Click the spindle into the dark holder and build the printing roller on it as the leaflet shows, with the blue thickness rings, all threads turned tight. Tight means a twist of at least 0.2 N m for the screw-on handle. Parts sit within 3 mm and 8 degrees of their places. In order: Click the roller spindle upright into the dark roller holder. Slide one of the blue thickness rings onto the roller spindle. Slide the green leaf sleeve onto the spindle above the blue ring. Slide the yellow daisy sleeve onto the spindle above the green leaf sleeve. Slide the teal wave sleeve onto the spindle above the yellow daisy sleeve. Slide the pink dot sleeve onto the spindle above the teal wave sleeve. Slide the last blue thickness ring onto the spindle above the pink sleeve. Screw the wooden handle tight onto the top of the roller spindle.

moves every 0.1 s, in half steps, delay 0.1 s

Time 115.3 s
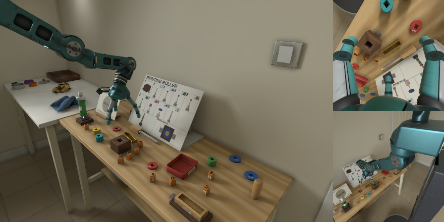C525 R449609470500600500549500587148t500416653i573542653m427542653e414528443

hold
R504502501501510496500t500506500i495497500m505497500
R509502505502524491500t500512500i490494500m510494500
R517504508502544484500t500511500i490494500m510494500
R524502511503564477500t500509500i491495500m509495500
R527502511504576475500t500506500i491495500m509495500
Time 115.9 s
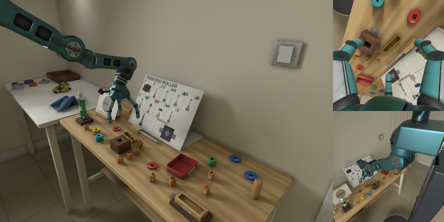C525 R453610472511599500571493570125t500429653i561535653m439535653e414529442

R527500511504578475500t500505500i491495500m509495500
R525496510504580478500t500505500i491495500m509495500
R524496508504582478500t500507500i491495500m509495500
R524494508506582479500t500508500i490494500m510494500
R522492507506582479500t500508500i490494500m510494500
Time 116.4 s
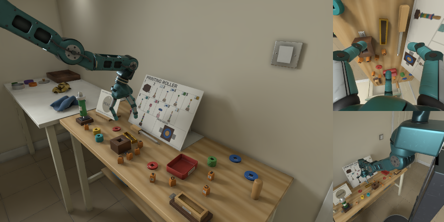C525 R460609474527596489596474507096t500439653i547527653m453527653e414531439

R521488506506582482500t500508500i490494500m510494500
R521488506509582485500t500508500i490494500m510494500
R521488506511582486500t500508500i489494500m511494500
R518488506511582486500t500510500i489494500m511494500
R516486505511582489500t500512500i489494500m511494500
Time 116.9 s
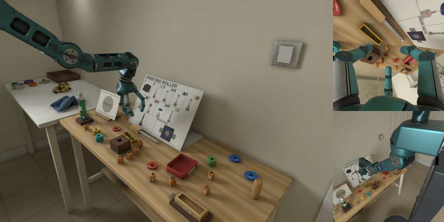C525 R465605475526593474566463435060t500455653i530517653m470517653e413534437

R516484505515582491500t500512500i495497500m505497500
R518484503516582492500t500513499i496498499m504498499
R519484505518582493500t500503499i497498499m503498499
R520486503519582495500t500508497i487492495m513492495
R519486505522582494500t500503500i499500500m501500500
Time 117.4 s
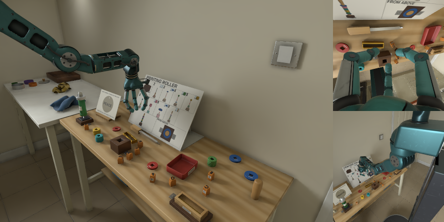C525 R469602476513596474510472404039t500467652i522513651m478513651e412537434

R518488503524582496500t500503501
R520486503525580497500t500502501
R522488502527576501500t500504499i494497498m506497498
R522490504528572499500t500512495i483490492m516490492
R518494503524558501500t500500501i502501501m498501501
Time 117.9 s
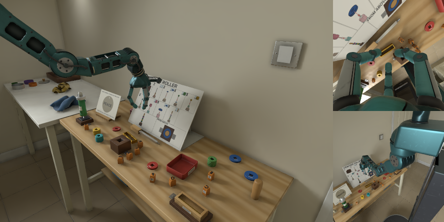C525 R474599478501600491445493417025t500475650i516509649m484509649e411541429

R510496503517540501500t500497502
R506496502510522500500
hold
hold
R500500500500500500500
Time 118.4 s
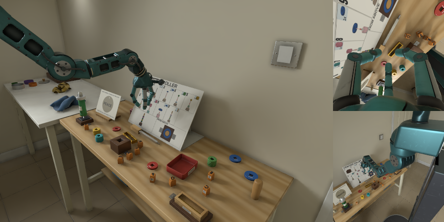C525 R476598479500600500429500429038t500472652i524514653m476514653e410542428

R500504500
R500514500e500516500
R500530500e500532500
R500544500e500546500
R500554500e500548500
R500558500e500548500
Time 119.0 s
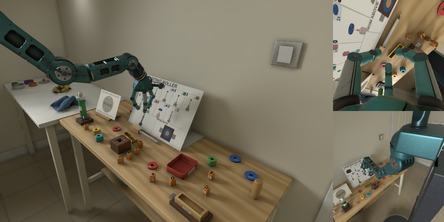C525 R476605478500600500429500429038t500472652i524514653m476514653e410550428

R500554500e498546499
R500546500e500546500
R500544500e500546500
R499544502e498546499
R499544502e498546499
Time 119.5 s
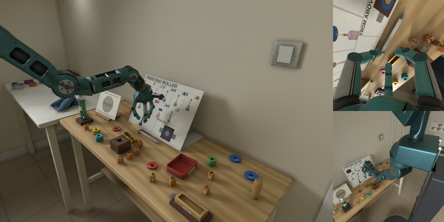C525 R476620478500600500429500429038t500472652i524514653m476514653e410562428

R500546500e500546500
R500544500e500546500
R500536500e500546500
R500520500e500536500
hold
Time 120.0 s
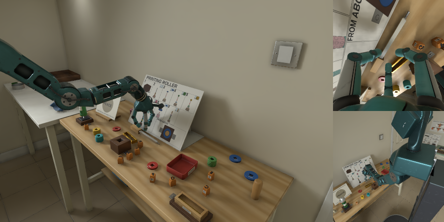C525 R476629479500600500429500429038t500472652i524514653m476514653e410573428

hold
hold
hold
hold
R497512498505500494500
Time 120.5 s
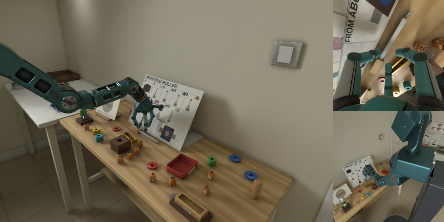C525 R476629478500600500429500429038t500472652i524514653m476514653e410573428

R495524496509500492500
R494540495508500493500
R498544499
R498546499
R500536500
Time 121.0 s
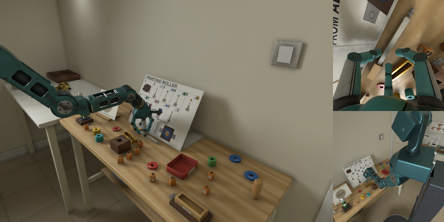C525 R475638478504600504430506429038t500472652i524514653m476514653e407577425

R500520500
R500508500
hold
hold
Rt500510500i494497500m506496500
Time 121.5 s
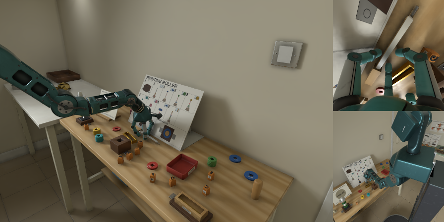C525 R475641478504600504430506429038t500472652i524514653m476514653e407576425

Rt500518497i490494499m510494499
Rt500520494i490494500m510494500
Rt500521491i493496499m507496499
Rt500521491m501500500
Ri496498497m498501498
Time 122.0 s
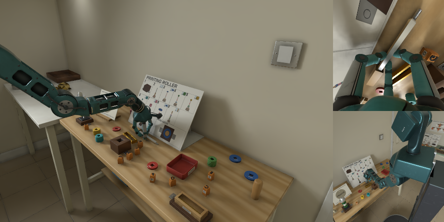C525 R475640478504600504430506429019t500487651i518510654m483510654e407576425

Rt500521490i497498496m496502498
Rt500522489i499500497m495503498
Ri499499497m497502498
Ri498499497m500500499
hold
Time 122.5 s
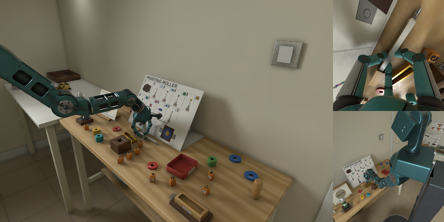C525 R475641478504600504430506429024t500490652i521512652m477513651e407576425

hold
R500486500
R498470499500498497500
R495448496500486487500
R489436489500472477500
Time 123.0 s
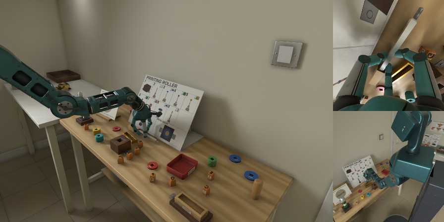C525 R475634477510599505435510425024t500490652i521512651m477514652e405578424

R479428478500458464500
R469428465499450456500
R458426453496444449500
R450424444494442445500
R447426441494444442500
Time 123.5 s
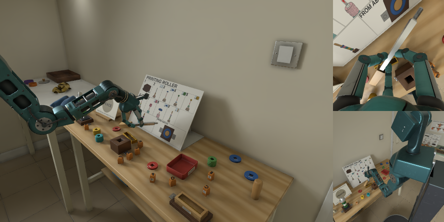C525 R467616468542590513477525406024t500490652i521512651m477514652e387590410

R449430442494446439500
R453438446494448439500
R460448451494452442500
R467460454498454448500
R472470455500456452500
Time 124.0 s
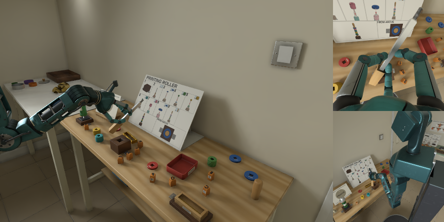C525 R457601456571561536532518407024t500490652i521512651m477514652e365595396

R475480460503456454500
R476488469507456455500
R480498480514462453500
R486508489521468453500
R492516497527476458500
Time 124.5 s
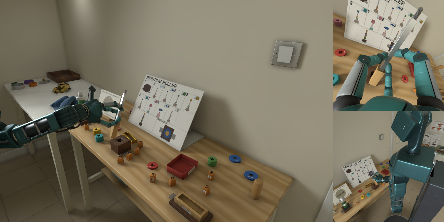C525 R451597450571525565567505426024t500490652i521512651m477514652e356595394

R496520499529482462500
R497518500525488471500
R498512499518494481500
R500506500509498489500
R500502500502500497500
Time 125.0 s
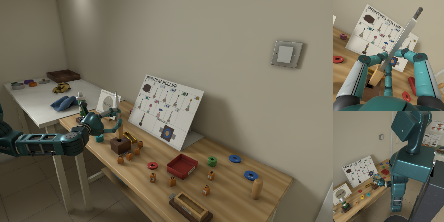C525 R450600450567495574574502433024t500490652i521512651m477514652e359595395

R500500500
hold
R498502499
R496508499499500502500
R494514501
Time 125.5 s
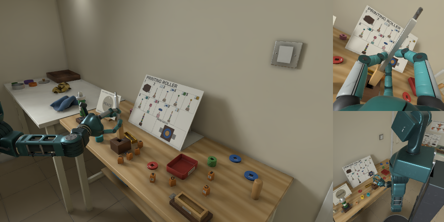C525 R449601450567497574574503433024t500490652i521512651m477514652e359595395

R494514501499500502500
R497514500
R500516500
R500516500
hold
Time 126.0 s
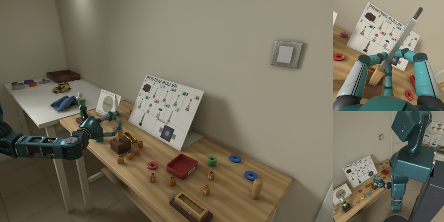C525 R449605450567497574574503433024t500490652i521512651m477514652e358595395

hold
R500500500
hold
R500502500
R500518500
R500534500
R500542500
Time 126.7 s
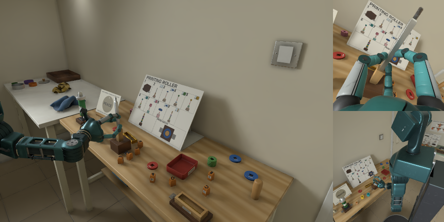C525 R449610450567497574574503433024t500490652i521512651m477514652e359595395

R500538500
R500530500
R498526499
R497532500
R499534502
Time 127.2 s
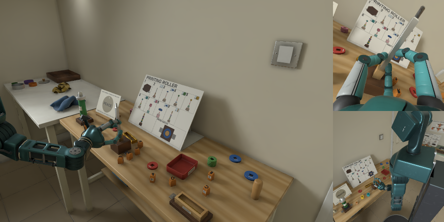C525 R449615450567495574574502433025t500490652i523513651m477513651e362595395

R499530502i492496501m508495501
Ri492496502
Rm508496501
Ri490494499m508495500
Ri490494497m508495498
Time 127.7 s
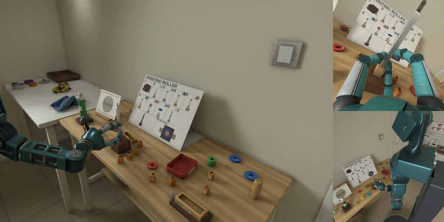C525 R449616449567495574574501433020t500488653i519511655m481511654e363595395

R498520506i490494495m508496497
R498522506498500506500
R496522505
hold
hold
R495512506
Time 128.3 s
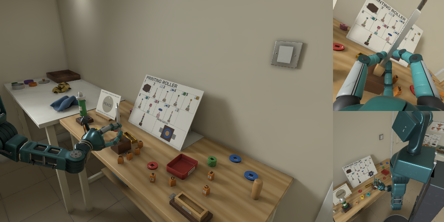C525 R449617449567495574574501433018t500487653i517510654m483510654e363595395

R495504506
R495496506
R496492505i503502498m497502498
R496492505i506503498m493504498
R496492505i508504498m492504498
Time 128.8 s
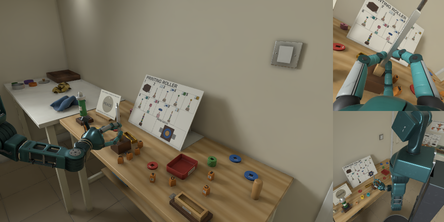C525 R449616449567498574574501433022t500489653i520511652m480512652e361595395

Rm495503498
Ri500500501m500500499
R498500499i494497502m505497501
R498488499
R498476499
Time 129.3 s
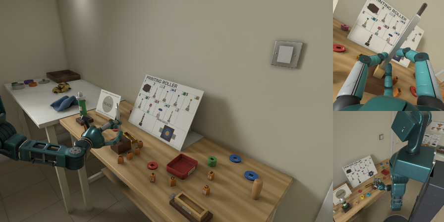C525 R449615450567498574574501433026t500490652i524514653m477513652e361595395

R500476500i494496498m507496499
Ri492495497m513492497
Ri490494495m514492496
Ri488493494
R500490500i487493493m512493496
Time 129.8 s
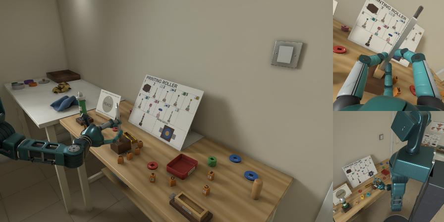C525 R449613450567499574574503433024t500490652i520512653m476514655e360595395

R497502500i487492493m510494496
R497516500
R497526500
R497532500
R497540500
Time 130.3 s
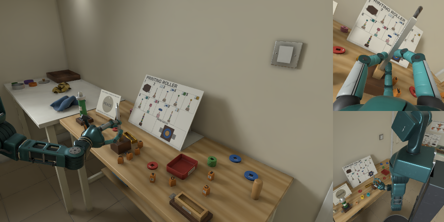C525 R449614450567495574574502433022t500489652i520512653m479512654e362595395

R496544502i498499500
R496540502m504497498
Ri499500502m504497498
hold
Ri498499500
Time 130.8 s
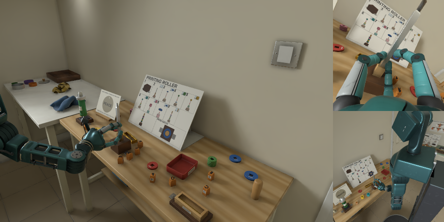C525 R450616449567494574574500433019t500487653i520511654m483510652e363595395

R495526504i497498498
R495518504
R495508504
R495500504
R493492502i500500499
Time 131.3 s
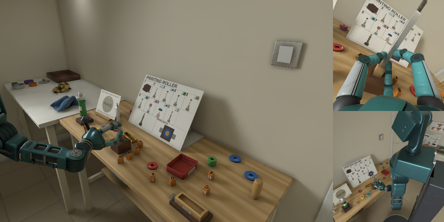C525 R450616449567497574574501433019t500488653i518511653m482510653e362595395

R493492502m505497498
Rm506496497
Rm508495496
Rm509495496
Rt500516492m507496498
Rt500505498m503499500
R496496502t500499500i501500500m499500500
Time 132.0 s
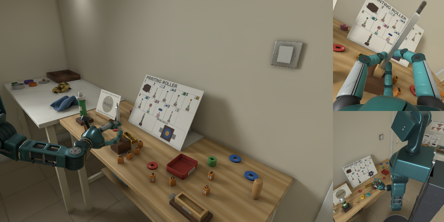C525 R449615450567498574574502433022t500488653i520511652m480512653e361595395

Rt500499500i501501500
R494500501t500499499i502501500m499500499
R483504487t500498499i502501500m499500499
R469506471t500493499i505503500m497502499
R465502460499502502500t500484500i511506500m492505499
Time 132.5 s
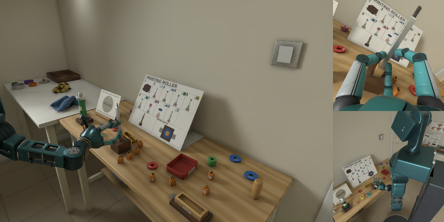C525 R446614446567497574574502433033t500482652i524514653m476514653e358595395

R472492461500504500500t500481500i513508500m488507499
R486482482500502500500t500481500i515508500m486508500
R496478505502498501500t500484500i513508500m487507500
R501482511i508505500m493504500
Ri502501500m498501500
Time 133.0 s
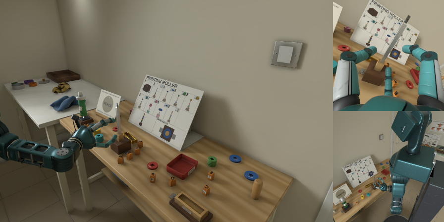C525 R443610443567497574574503433076t500457653i542524653m459523653e354594396

Ri499499500m501499500
Ri497498500m502499500
hold
B500500496
B500500489
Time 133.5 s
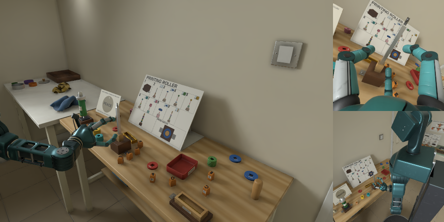C525 R443610443568497574574503433074t500455653i540523653m461523653e354594396

B500500479
B500500470
B500500462
R501500498 B500500455
B500500447
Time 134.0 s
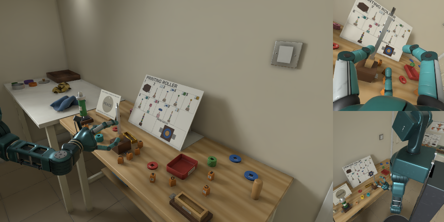C525 R451610431576497564565503424074t500455653i539523653m461523653e356594396

B500500440
B500500434
B500500429
R501500498 B500500424
B500500419
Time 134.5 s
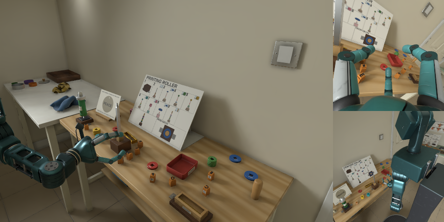C525 R460610408589497546546503412074t500455653i539523653m461523653e361594394

B500500416
B500500413
B500500412
B500500411
B500500411
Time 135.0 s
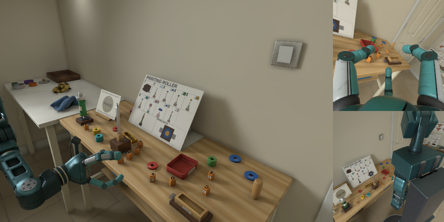C525 R464610371599497514514503401074t500455653i539523653m461523653e366594391

B500500412
B500500414
B500500417
B500500421
B500500426
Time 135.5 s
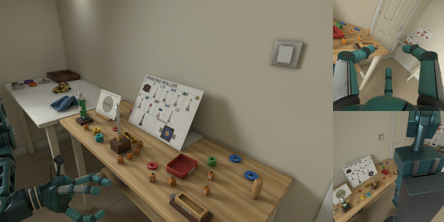C525 R459610342599497488488503401074t500455653i539523653m461523653e369594387

B500500431
B500500437
B500500443
R501500502 B500500450
B500500457
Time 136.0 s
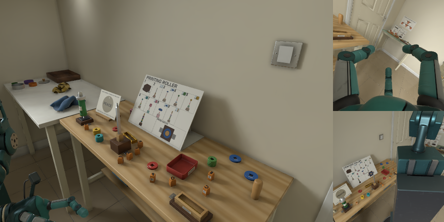C525 R449610320594497466466503406074t500455653i539523653m461523653e371594384

B500500466
B500500474
B500500483
R501500502 B500500491
B503500501
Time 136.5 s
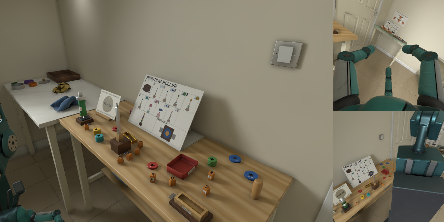C525 R444610312591497458458503409074t500455653i539523653m461523653e371594382

B511500509
B523500519
B534501528
B543502537
R507502500 B552502543
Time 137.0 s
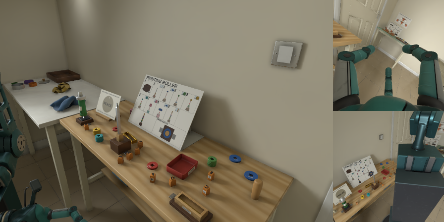C525 R464610318594497467467503406074t500455653i539523653m461523653e383594382

R504500502 B559503547
B565503552
B569504556
B572504558
B572504559
